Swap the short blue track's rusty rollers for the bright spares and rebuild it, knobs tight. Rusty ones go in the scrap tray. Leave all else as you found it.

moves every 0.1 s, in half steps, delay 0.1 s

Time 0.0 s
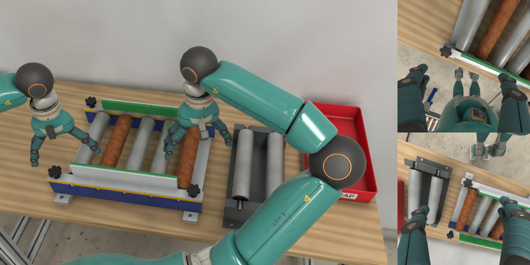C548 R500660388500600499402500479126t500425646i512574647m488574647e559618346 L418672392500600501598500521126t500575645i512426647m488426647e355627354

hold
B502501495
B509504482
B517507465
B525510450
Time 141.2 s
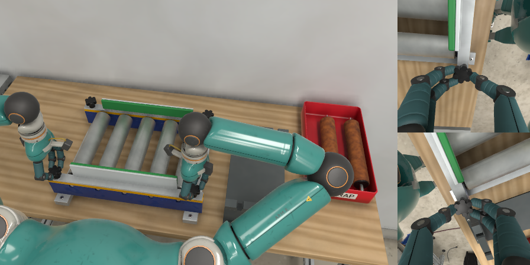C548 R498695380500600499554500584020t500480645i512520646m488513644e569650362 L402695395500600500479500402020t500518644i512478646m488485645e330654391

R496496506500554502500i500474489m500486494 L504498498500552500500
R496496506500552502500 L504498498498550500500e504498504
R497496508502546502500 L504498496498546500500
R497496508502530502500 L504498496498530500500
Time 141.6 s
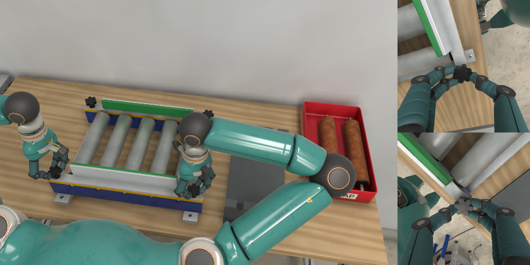C548 R498695380500600500581500559019t500480645i512519646m488514644e569649361 L402695395500600501445501416020t500518644i512477646m488485645e330654392

hold
hold
R497496510502506500500
hold
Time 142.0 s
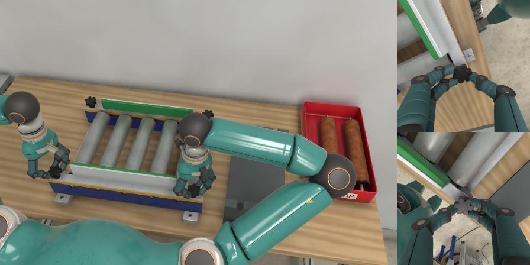C548 R498695380501600499582500557019t500480645i512519646m488514644e569649361 L402695395500600501444500417020t500518644i512477646m488485645e330655392

R497496510502506502500
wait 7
Rt500516494i500487496m500493498 Lt500486495i500516495m500509497
Rt500501500i500499500m500499500 L504496496t500501500i500501500m500501500
R497494510t500499500i500501500m500501500 Lt500501500i500499500m500499500
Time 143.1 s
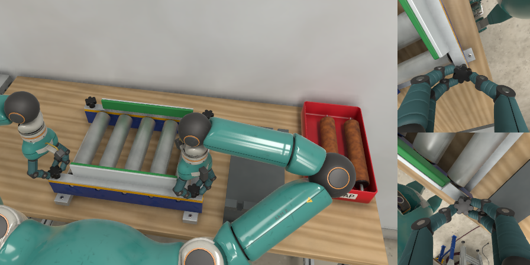C548 R498695380500600499582500557021t500479645i512519646m488515645e569649361 L402694395500600501444500417021t500518644i512477647m488484646e330654392

R497494508t500498500i500503500m500502500 L504496496t500503500i500498500m500498500
Rt500499499i500504500m500503500 Lt500503500i500497500m500496500
Rt500495499i500508500m500511500 Lt500509500i500494499m500489499
Rt500486499i500513500m500521500 Lt500514501i500487499m500479499
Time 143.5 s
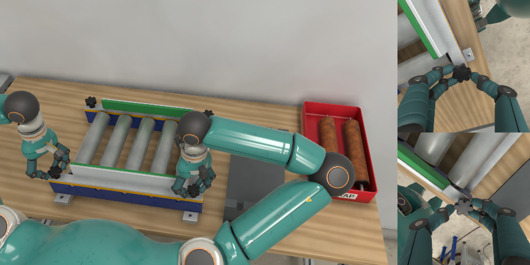C548 R498694381500600500583500555029t500474645i512523646m488517645e569648361 L402694395499600500443499418028t500522644i512472647m488481646e330654392

Rt500485499i500512500m500523500 L506498498500500498500t500513501i500489500m500477500
Rt500492500m500513501 Lt500509501i500495500
Rt500499501m500503501 Lm500496500
R500498500t500502501 L500498500i500502500m500503500
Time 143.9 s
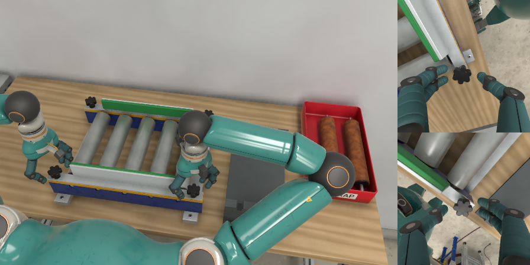C548 R498694381500600500583500555059t500461645i512535646m488539646e569648361 L403694395500600500443500418058t500535645i512462647m488459646e330654392

R500482500 L500482500t500501500
R502466506 L500466506m500503501
R506458530 L504458530
R508460558500498500500 L508460556
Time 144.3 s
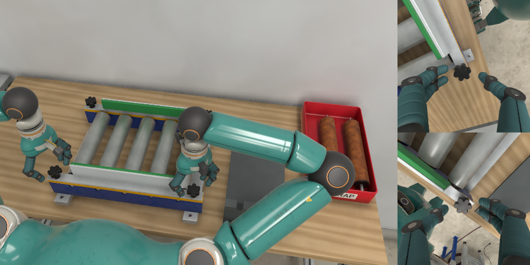C548 R498689382500600500583500555056t500463646i512536646m488536646e568647362 L403689396500600500443500418056t500537645i512464647m488463646e332653394

R511472573500490500500 L512472577500494500500m500501500e526494524
R512486579500480500500 L515486591500486500500e528498528
R514496589500468498500e482506533 L515496603502480500500e533502534
R515502603502458498500 L516504613502476502500e537506537
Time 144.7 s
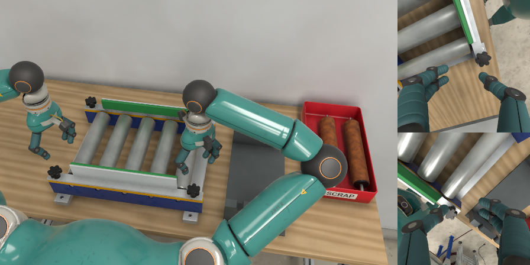C548 R500684398499600500577501564056t500463646i512536646m488536646e564648369 L406684413500600499449500414056t500537645i512464647m488464647e338653400

R518506615502454500500 L519506621502474502500e543500537
R519508621502450500500 L521508623500472500500e549494535
R519508625502448500500 L519506623502472500500e553494534
R519506623502450500500e453504549 L519506619504474500500e559496536
